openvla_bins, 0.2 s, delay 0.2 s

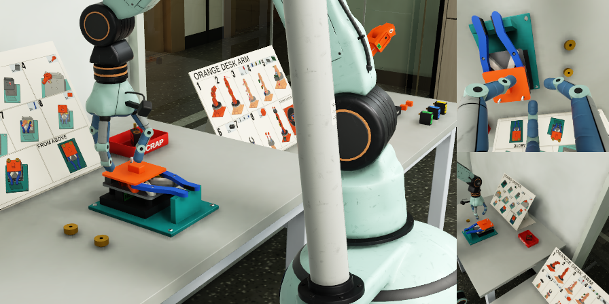R -208 10 1302, 0 93 36, -96 11 -27, 50, tips 0 -40 147, 25 15 147, -26 15 147. Base. Camera 1443, 1 -94 -35

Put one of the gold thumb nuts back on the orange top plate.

120 133 122 127 94 114 50 128 128 126 121 124 125 135 124 125 128 128 128
